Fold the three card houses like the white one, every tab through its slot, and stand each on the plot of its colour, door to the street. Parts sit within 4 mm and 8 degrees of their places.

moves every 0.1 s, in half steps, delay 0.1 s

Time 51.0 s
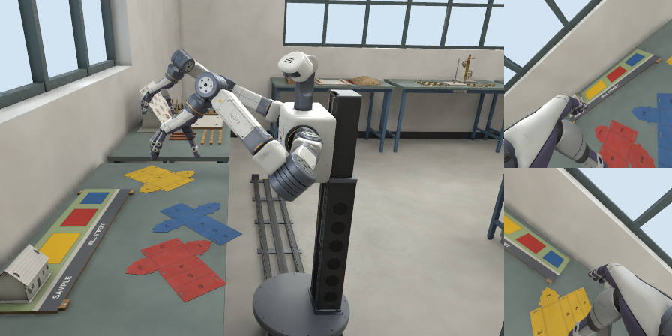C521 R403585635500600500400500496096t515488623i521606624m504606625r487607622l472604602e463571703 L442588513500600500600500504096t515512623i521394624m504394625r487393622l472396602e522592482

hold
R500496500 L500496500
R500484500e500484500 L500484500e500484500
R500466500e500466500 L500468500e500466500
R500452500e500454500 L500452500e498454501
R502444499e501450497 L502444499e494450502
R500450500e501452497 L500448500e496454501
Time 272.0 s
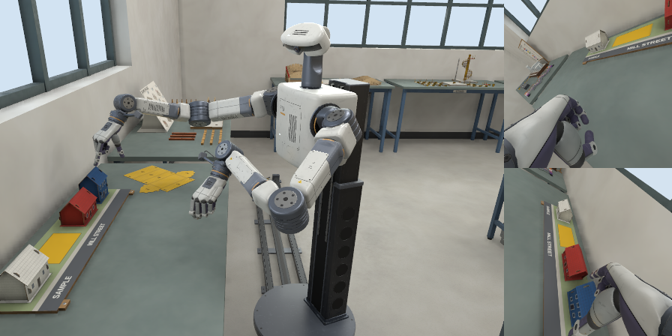C521 R362622600500600500440500420069t515490624i515604624m506544574r490540566l479539560e440593665 L458646528498600496560504580004t517467606i518439607m506457574r490460566l479461559e521614482

B474433501
B474432501
B475434501
B475435501
B476438501
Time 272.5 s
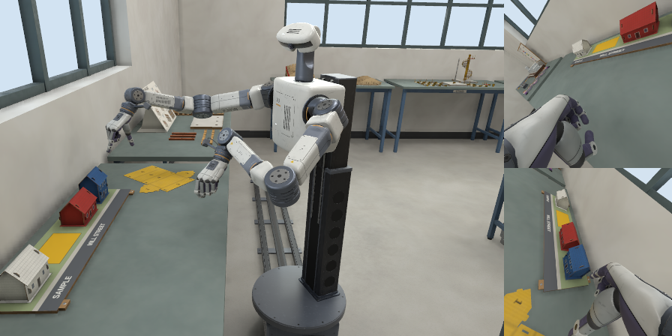C521 R360622638500600500440500420069t515490624i515604624m506544574r490540566l479539560e438593703 L457645566498600496560504580004t517467606i518439607m506457574r490460566l479461559e519614520

B478442500
B479446500
B481450501
B484457501
B486464500
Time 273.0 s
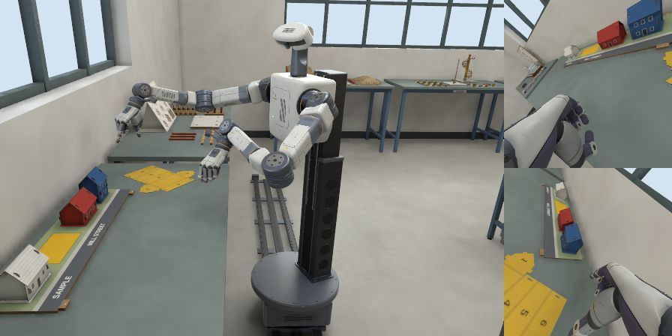C521 R359622670500600500440500420069t515490624i515604624m506544574r490540566l479539560e436593736 L456645599498600496559505580004t517467606i518439607m506457574r490460566l479461559e518614553

B488470500
B491477500
B494485500
hold
hold
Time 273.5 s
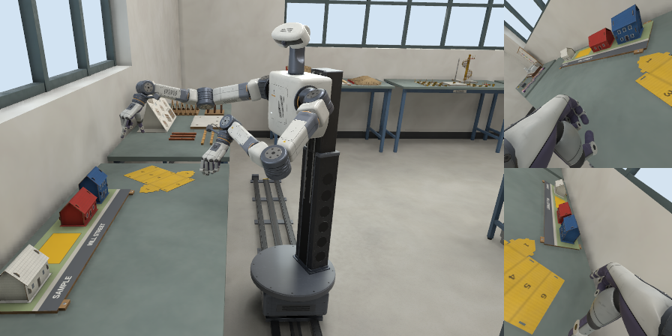C521 R358622686500600500441500420069t515490624i515604624m506544574r490540566l479539560e436593751 L455645615498600496559505580004t517467606i518439607m506457574r490460566l479461559e518614569

hold
hold
hold
hold
hold
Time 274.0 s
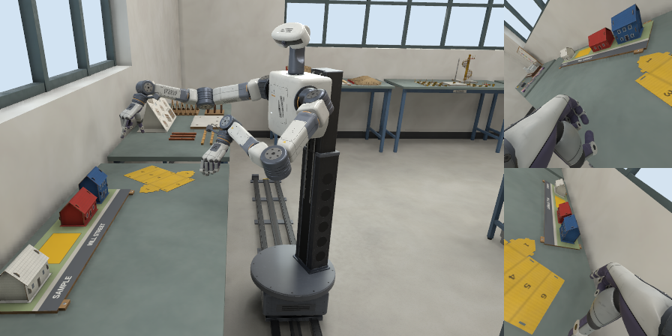C521 R358622685500600500441500420069t515490624i515604624m506544574r490540566l479539560e436593751 L455646614498600496559504580004t517467606i518439607m506457574r490460566l479461559e518614569

hold
R501518497 L501504497
R501538496 L501506496
R500560494 L500510494
R497570492 L497512492
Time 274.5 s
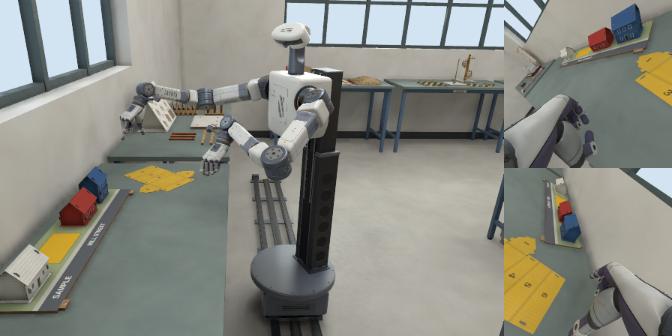C521 R358626685500600500441500420069t515490624i515604624m506544574r490540566l479539560e436595751 L455646614498600496559504580004t517467606i518439607m506457574r490460566l479461559e518614569

R499578492 L499516490
R499578492 L499516490
R499572492 L499514492
R500564494 L500510494
R501552496 L500508494
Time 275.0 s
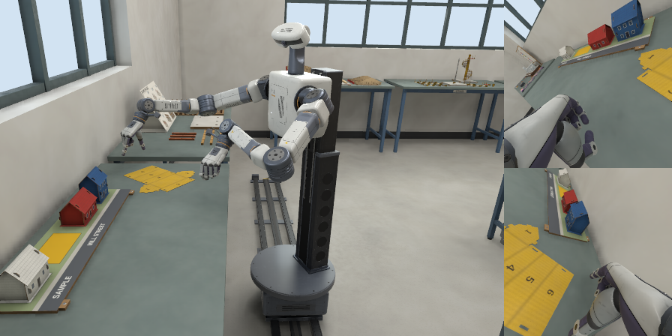C521 R358643683500600500441500420069t515490624i515604624m506544574r490540566l479539560e438603749 L455649612498600496559504580004t517467606i518439607m506457574r490460566l479461559e520615568

R501538496500498500500 L501506496
R499518498
L500502500
hold
R500500500
